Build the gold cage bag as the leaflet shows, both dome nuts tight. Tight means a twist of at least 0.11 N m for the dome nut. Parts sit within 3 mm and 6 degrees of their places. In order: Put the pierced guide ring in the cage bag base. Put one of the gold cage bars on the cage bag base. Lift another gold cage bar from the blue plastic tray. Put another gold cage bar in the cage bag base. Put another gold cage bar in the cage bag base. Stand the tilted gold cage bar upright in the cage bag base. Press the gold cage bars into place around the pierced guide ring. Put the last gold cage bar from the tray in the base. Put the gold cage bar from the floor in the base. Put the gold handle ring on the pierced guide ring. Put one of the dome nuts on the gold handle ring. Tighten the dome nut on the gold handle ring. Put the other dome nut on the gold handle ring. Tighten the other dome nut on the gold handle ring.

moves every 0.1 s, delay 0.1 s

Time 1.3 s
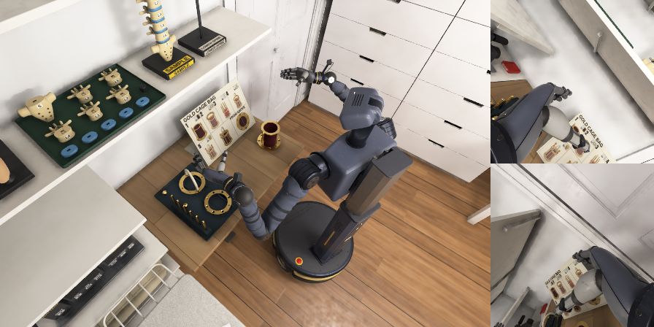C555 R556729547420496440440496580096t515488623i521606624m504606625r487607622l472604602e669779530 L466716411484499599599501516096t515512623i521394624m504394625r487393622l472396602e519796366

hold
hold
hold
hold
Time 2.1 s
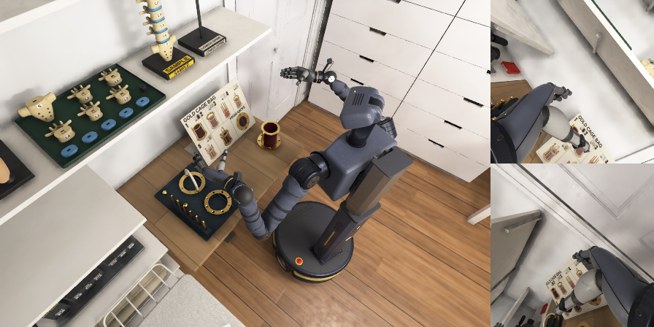C555 R556726548420496440440496580096t515488623i521606624m504606625r487607622l472604602e669778531 L465714412484499599599501516096t515512623i521394624m504394625r487393622l472396602e519795365

R500474499e499476502 L501474499e496475498
R500474500e499476502 L500474500e496475498
R500478501e500478501 L499478501e499478500
R500480500e500479500 L500480500e500480500
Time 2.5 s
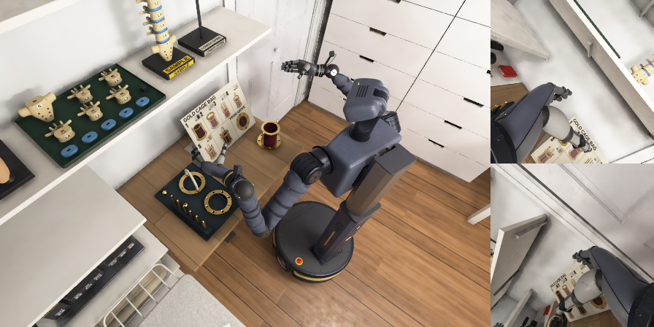C555 R556716547420496440440496580096t515488623i521606624m504606625r487607622l472604602e669768531 L466704411484499599599501516096t515512623i521394624m504394625r487393622l472396602e518785365

R500479500e500480500 L501479500e500480500
R500479500e500479500 L500479500e500479500
R500479500e500479500 L500479500e501479500
R500479500e500479500 L500479500e500479500
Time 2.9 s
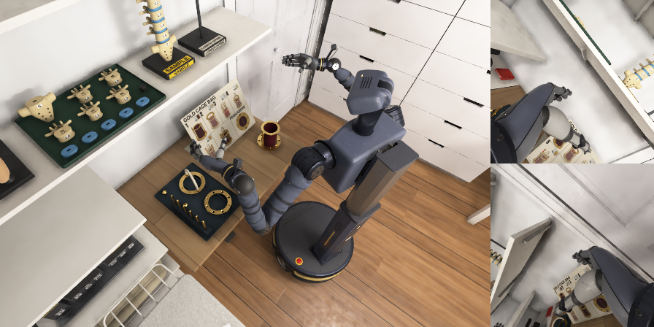C555 R556707547420496440440496580096t515488623i521606624m504606625r487607622l472604602e669759531 L466695412484499599599501516096t515512623i521394624m504394625r487393622l472396602e518776365

R501480500e500480499 L500480500e501480501
R501479500e500479500 L500479500e500479500
R500479500e500479500 L500479500e500479500
R500481500e500480499 L500481500e502481501
